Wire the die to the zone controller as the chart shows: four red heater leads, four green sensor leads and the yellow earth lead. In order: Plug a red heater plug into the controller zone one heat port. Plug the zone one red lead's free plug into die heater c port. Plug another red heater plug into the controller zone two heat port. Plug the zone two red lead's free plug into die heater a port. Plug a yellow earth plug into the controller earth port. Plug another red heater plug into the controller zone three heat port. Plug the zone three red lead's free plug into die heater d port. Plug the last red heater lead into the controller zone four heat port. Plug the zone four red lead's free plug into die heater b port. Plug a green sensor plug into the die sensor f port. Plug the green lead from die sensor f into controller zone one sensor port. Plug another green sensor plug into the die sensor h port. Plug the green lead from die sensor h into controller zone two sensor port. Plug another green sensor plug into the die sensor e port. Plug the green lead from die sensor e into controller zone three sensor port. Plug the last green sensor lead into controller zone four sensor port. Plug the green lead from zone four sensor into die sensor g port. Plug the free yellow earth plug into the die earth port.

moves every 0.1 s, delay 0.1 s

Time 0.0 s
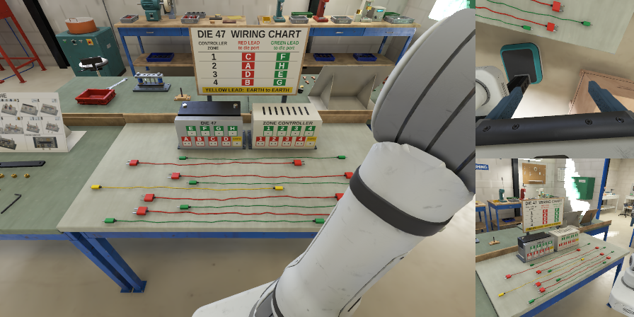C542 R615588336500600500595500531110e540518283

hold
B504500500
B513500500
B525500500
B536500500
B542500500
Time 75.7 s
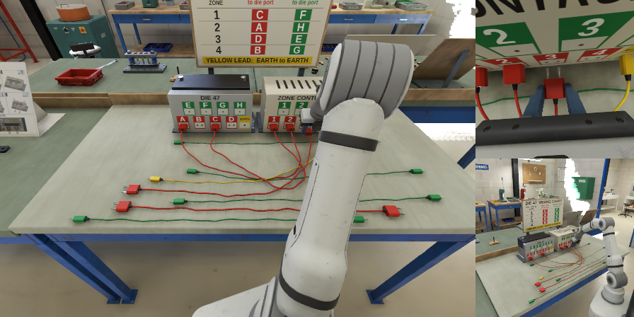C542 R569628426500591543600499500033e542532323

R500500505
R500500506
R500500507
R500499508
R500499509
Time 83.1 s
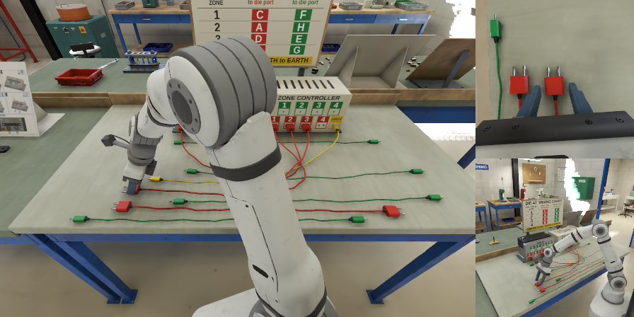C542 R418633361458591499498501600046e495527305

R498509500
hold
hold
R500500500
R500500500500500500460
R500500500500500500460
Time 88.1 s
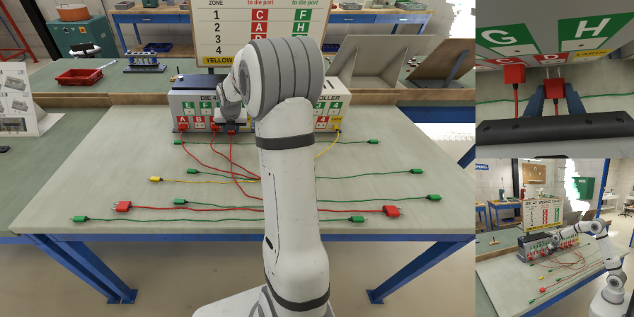C542 R493627426499591542600501501033e513530322

R501499502501501500500
R501499504
R501500506
R500500507
R500499508
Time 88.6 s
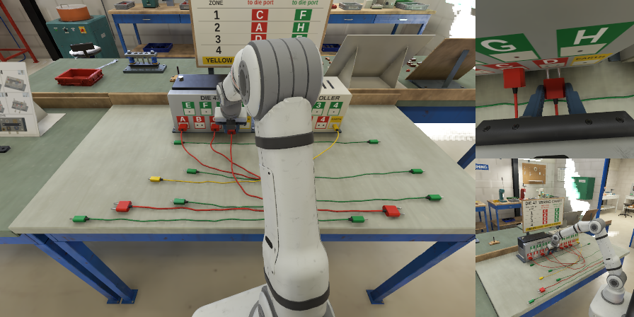C542 R493627428499590543600501500033e513531323

R500499508
R500499509501501500500
R500499510
R500499512
R500499511
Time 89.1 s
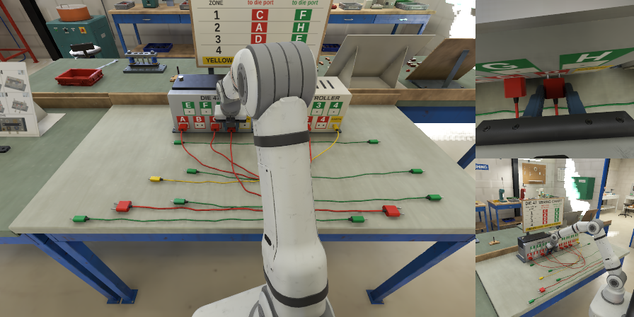C542 R493627432500591542600501499033e513533326

R500499512
R500499512
hold
R500499506502500500500
R500499503
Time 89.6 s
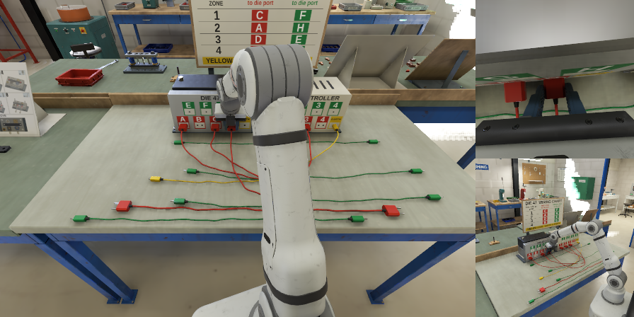C542 R493627434500591541600501500033e512534328

R500499500
R500499499
R500499498
hold
hold
R500499498500500500510
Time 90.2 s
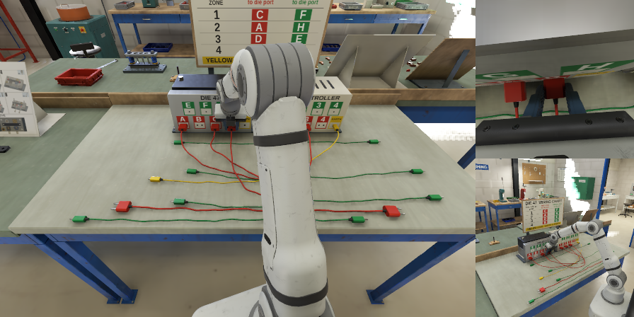C542 R493627433500590543600501500033e512533326

hold
hold
hold
R500499499
R500495498
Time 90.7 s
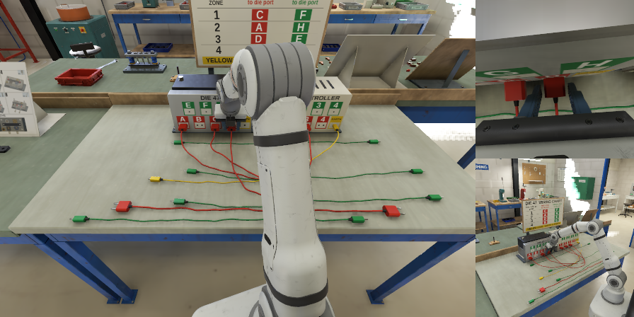C542 R493627433500590543600501500043e513533326

R500490494
R500484490
R502479484
R504475478500501500500
R510477473500504500500
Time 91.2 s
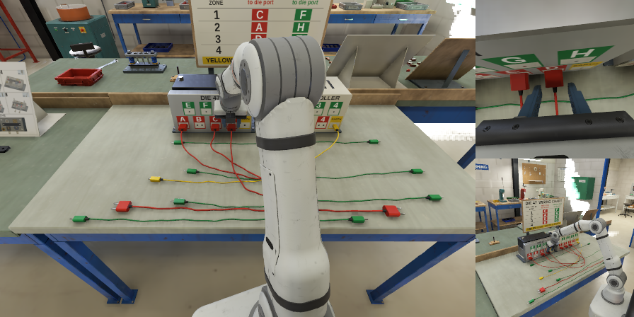C542 R494621429500590543600501500043e514530321

R519482469500508500500
R530490468500512500500
R540496467499515500500
R546501467499518500500
R549502468499519499500
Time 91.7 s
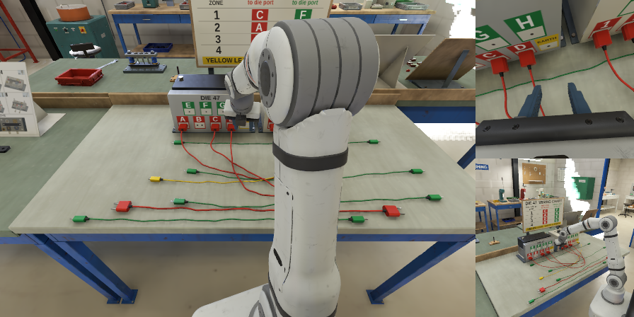C542 R505614414506590543599501484043e519522306

R549502468500520499500
R549502467500520500500
R549502467500519500500
R549502467499519499500
R549502467499519499500
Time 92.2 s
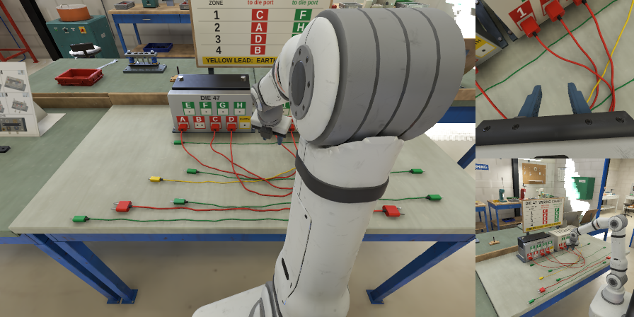C542 R532615396521590538587501450043e524519293

R549502467499520500500
R549502466500520500500
R549503466500520499500
R548502466499519499500
R548502467499519499500
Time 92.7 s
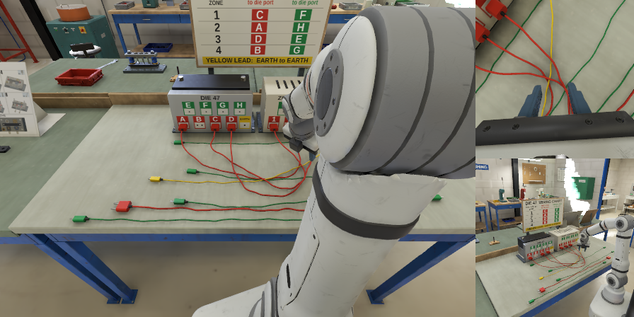C542 R554616380531590529567501426043e526517283

R549502467499519500500
R549502466500520500500
R549502466500520499500
R548502466499520499500
R548502466499519499500
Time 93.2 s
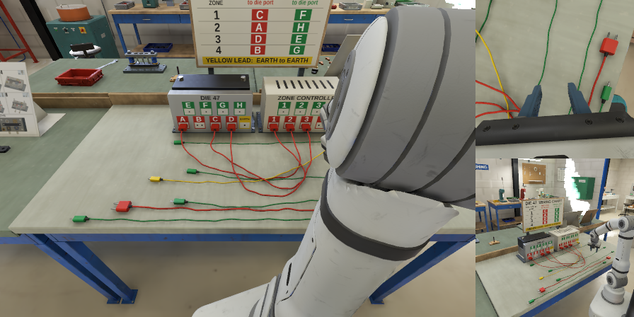C542 R581618362539591516536501407043e527517278

R548502466499519500500
R546503467500519500503
R544504469500518499500
R537508474499515499500
R527512481499511499500
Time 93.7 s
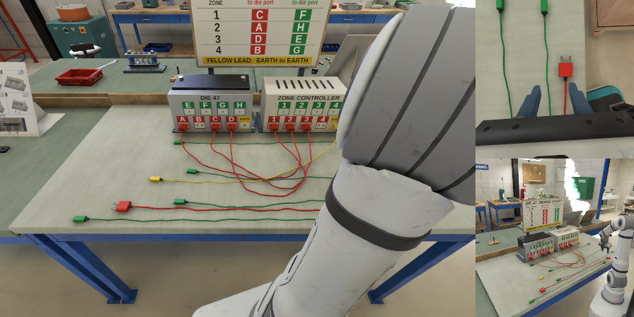C542 R604619345542591503505501400046e530517280

R517514490500507500500
R508513495
R502508499
R500504500
hold
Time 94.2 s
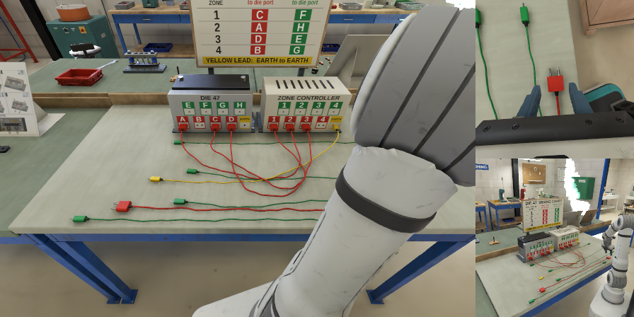C542 R609625341542591499496500400046e535518284

hold
hold
R500504500
R501509499499499500500
R502516499499498499500
R503520499
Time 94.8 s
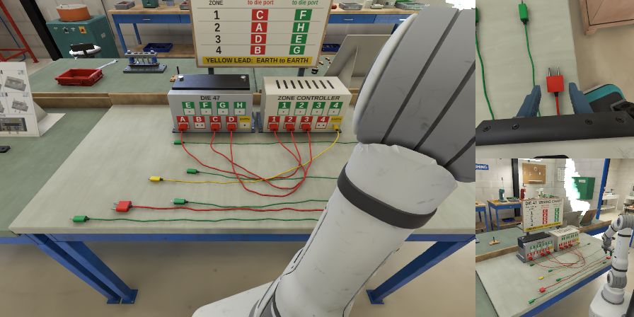C542 R610628341542591498497500400046e536518285

R503520499500499500500
R504516500
R503512500
R502508500
hold
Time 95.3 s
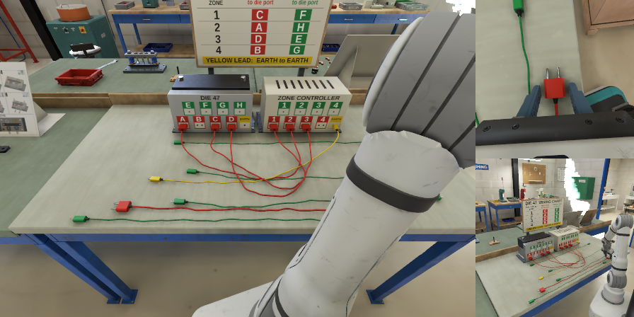C542 R611636340542591499498499400046e541519290

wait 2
R500500500500500500460
R500500500500500500460
R500500500500500500460
R500500500500500500460
R500500500500500500466
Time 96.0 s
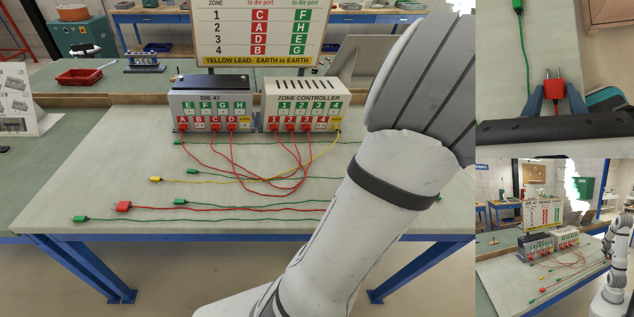C542 R611637340542591499499500400034e541520291

hold
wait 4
R500494500
R499487501
R499478503500498500500
R498473506500496500500
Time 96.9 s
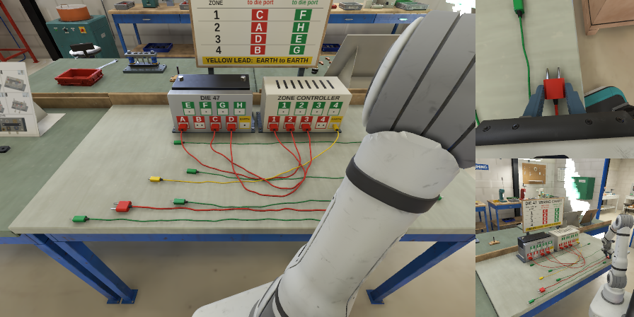C542 R611634341542591499499500400033e540519290

R496474513500492500500
R494479521500488500500
R492488529500484500500
R491493534500481500500
R490496536500480500500
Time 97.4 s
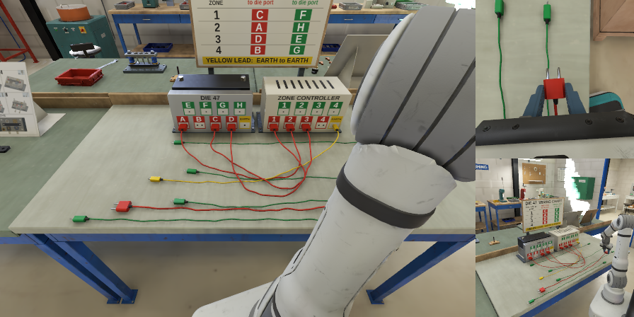C542 R609624347542591504512499401033e536518286

R490497537500480500500
R489497537500479500500
R489497537500479500500
R488497536500479501500
R488497536501480501500
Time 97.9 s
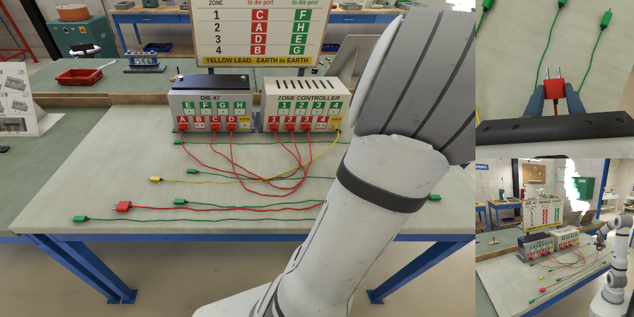C542 R604622367538590520549498413033e537519291

R489496536501479500500
R489497536501479500500
R489497536500479500500
R488497536500480500500
R487496536500480500500
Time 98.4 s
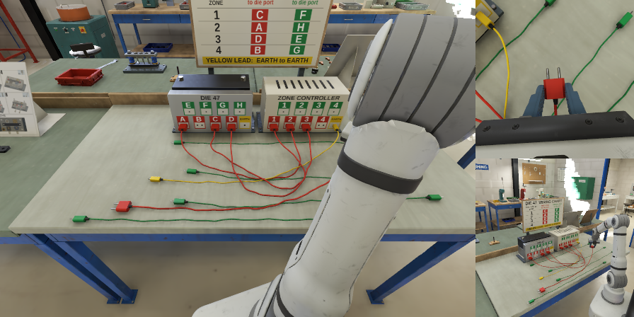C542 R598620386528591532577499436033e540521298

R488496535500479501500
R488496535501479501500
R488497535501479500500
R488497535501479500500
R488497535500480500500
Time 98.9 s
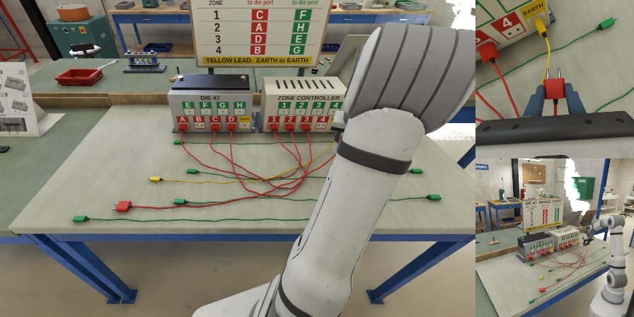C542 R592619404515591540594499467033e543524307

R489499533500481500500
R490502530500483500500
R493508526501488500500
R496514522501493500500
R498518517500496500500
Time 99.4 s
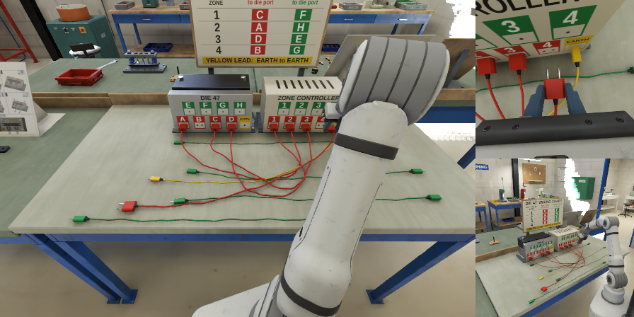C542 R587619418503591542600499495033e547530318

R499518514
R500515509
R500510506
hold
R500501501
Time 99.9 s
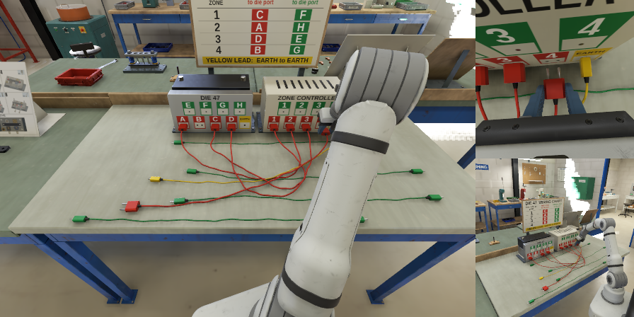C542 R586627426501591542600499500033e549535325

hold
hold
R500499501501500500500
R500499503
R500499505
R500500507
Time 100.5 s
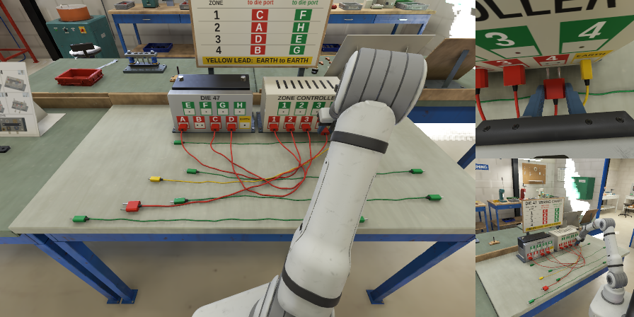C542 R586627427501590543600499500033e550535325

R500500508
R500499508
R500499509
R500500510501500500500
R500500510
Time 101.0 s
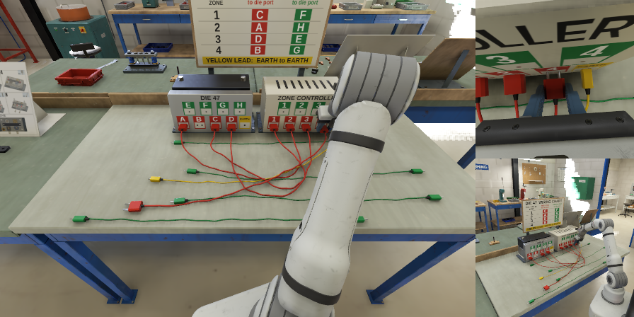C542 R586627431501591542600499500033e550537328

R500500511
R500500511
R500500512
hold
hold
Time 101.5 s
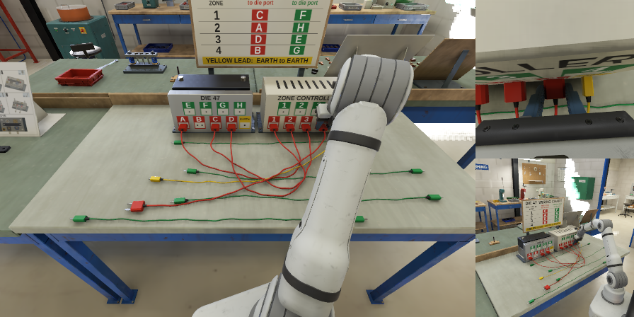C542 R586627434501591542600499500033e551539331

R500500504
R500500501
R500500499
R500500498
hold
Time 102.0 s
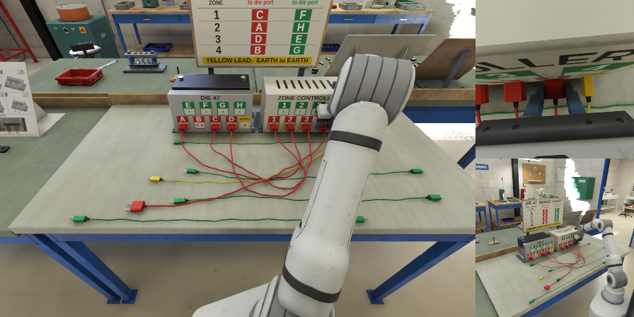C542 R586627433501590543600499500033e550538330

R500499498500500500500
hold
hold
R500499498500500500510
hold
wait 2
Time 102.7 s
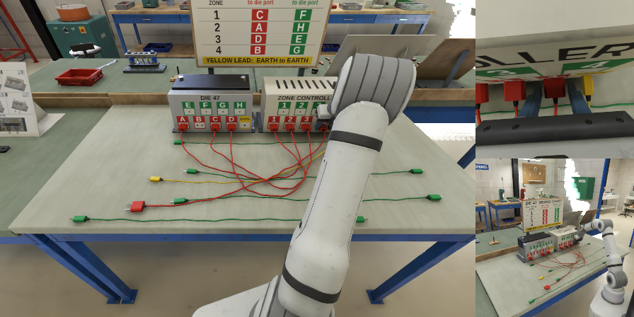C542 R586627433501590544600499500043e550538330

R500499499
R500496497
R500490494
R500484490
R499479485
R497476479500499500500
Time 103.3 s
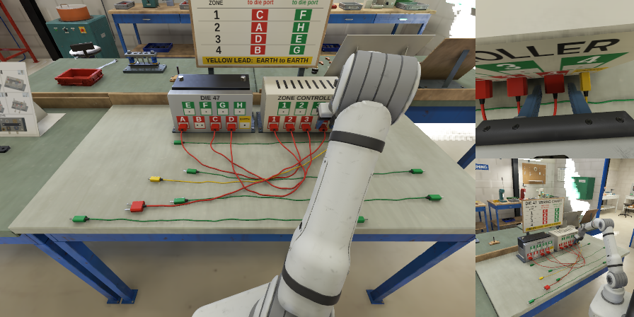C542 R586624431501590544600499500043e550536327

R490477474500497500500
R479482471499493500500
R467490472499490500500
R456496474500487500500
R450500475500485500500
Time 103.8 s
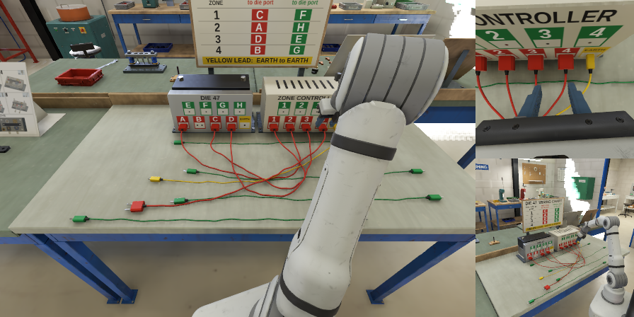C542 R578614418497590543600499509043e544527314

R447501475499483500500
R447502475499483501500
R447502475499484501500
R448502475500484501500
R447502475500484500500
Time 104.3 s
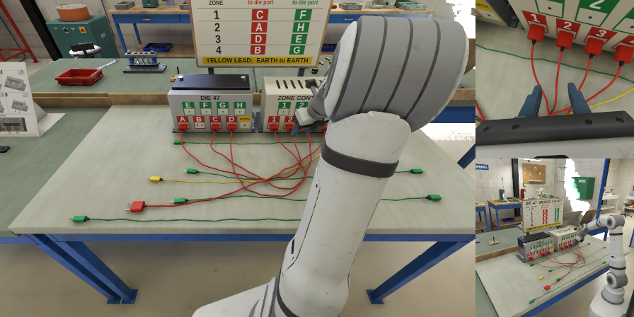C542 R552615405486590541593499536043e535521302

R447502475500483500500
R447501475499483500500
R448501475499484501500
R448501475499484501500
R447502474500484501500
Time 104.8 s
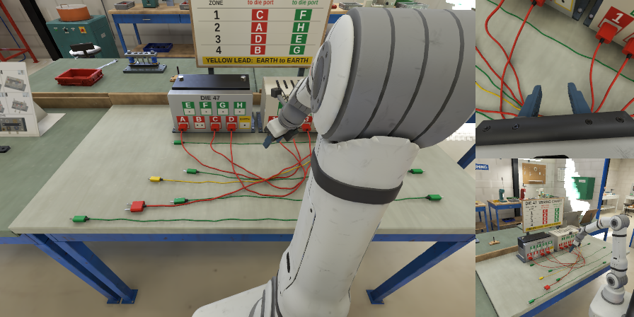C542 R528616394476591535581499558043e528518291

R447502474500483501500
R447501474500483501500
R448501475499483500500
R448501475499484500500
R448502474499484500500
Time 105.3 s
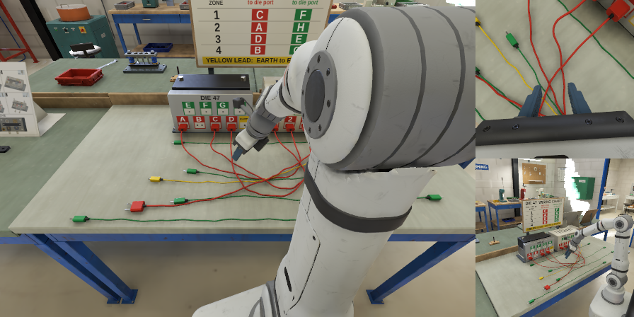C542 R499617380466590526559499581043e524517284

R448502474500484501500
R448501474500483501500
R448501474499483501500
R448501474499484501500
R448502474499484501500
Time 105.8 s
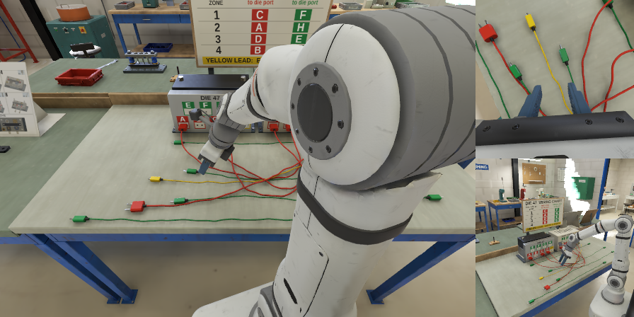C542 R473618366461591515534499594043e522517282

R448502474500484500500
R447502475500483500503
R447501475500483501500
R450502475499484501500
R453504476499485500500
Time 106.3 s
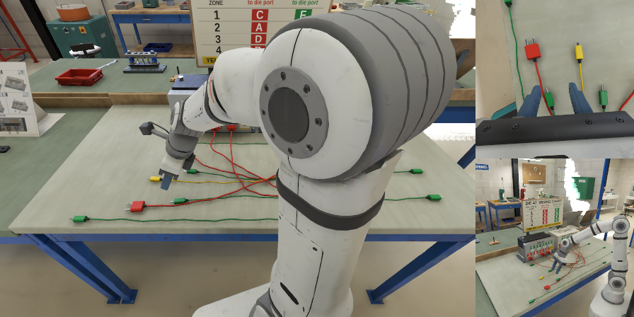C542 R446619353458591503506499600046e517518285

R460508481499488500500
R470512486500491501500
R482514492500495501500
R492512496
R498508500
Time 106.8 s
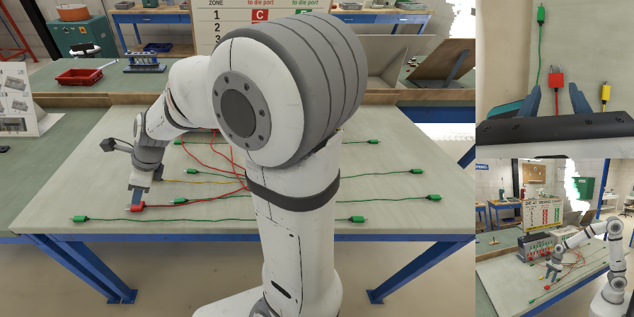C542 R429623344459591495487500599046e508520291

hold
R500501500
hold
R500500500
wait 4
R500500501
hold
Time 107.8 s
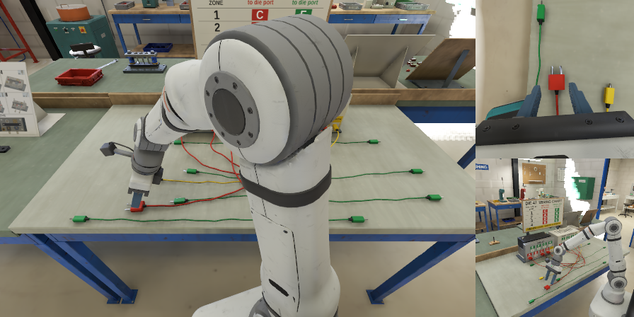C542 R428626344458591494487500599046e507520292

hold
hold
R499504500500501500500
R498509500500502500500
R496515500500504500500
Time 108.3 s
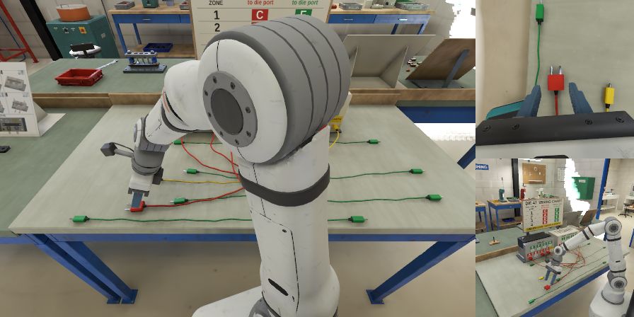C542 R428627344458591495488500599046e506520292

R495518500500504500500
R496519500500503500500
R497517500
R497511500
R498507500
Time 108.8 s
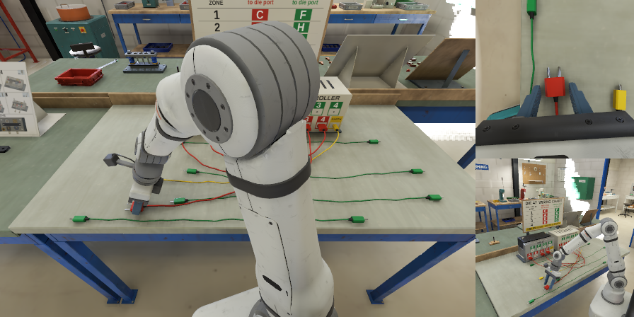C542 R426635344458591497493500600046e502522296

hold
R500501500
hold
R500500500500500500460
R500500500500500500460
R500500500500500500460
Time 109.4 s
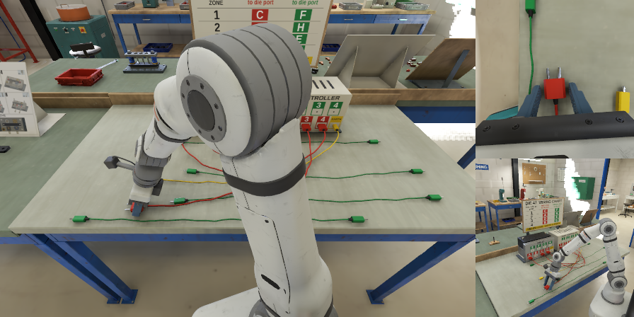C542 R426637344458591497493500600045e501523297

R500500500500500500460
hold
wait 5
R500494500
R500488500
R501479502500501500500
